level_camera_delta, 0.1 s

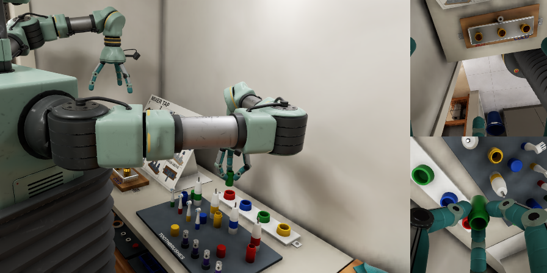R 106 431 874, -1 100 0, -89 -1 46, 19, tips 0 -18 146, 15 9 146, -15 8 146. L -332 256 1212, 0 100 0, 85 0 -52, 142, tips 0 82 147, 71 -41 147, -71 -41 147. Base. Camera 593, 2 34 94, 100 -7 0

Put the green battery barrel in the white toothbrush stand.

R569530498500500499486t500510496i488494494m511493494 L500500500500500500500 B500500500
